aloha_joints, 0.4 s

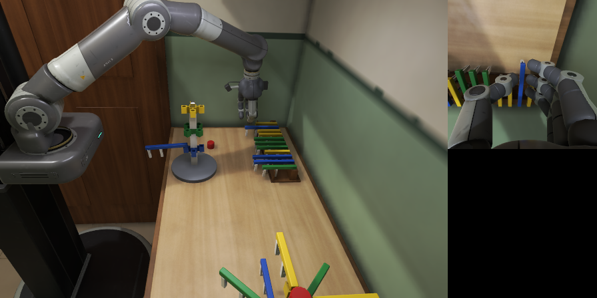R joints -16 50 16 67 -31 71 -81, 699 307 126, 5 6 -100, -4 100 6, 13, tips 0 -19 176, 30 17 178, 0 17 178, -30 17 178. Torso joints 725. Base. Camera 514 -698 675, 7 81 -58, 100 -6 4
[-0.279, 0.864, 0.279, 1.172, -0.550, 1.244, -1.407, 0.09, 0.000, -0.019, 0.176, 0.030, 0.017, 0.178, 0.000, 0.017, 0.178, -0.030, 0.017, 0.178, 0.725, 0.000, 0.000, 0.000]

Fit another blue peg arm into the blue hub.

[-0.293, 0.933, 0.263, 1.095, -0.555, 1.229, -1.384, 0.09, 0.000, -0.020, 0.176, 0.030, 0.017, 0.178, 0.000, 0.017, 0.178, -0.030, 0.017, 0.178, 0.725, 0.000, 0.000, 0.000]
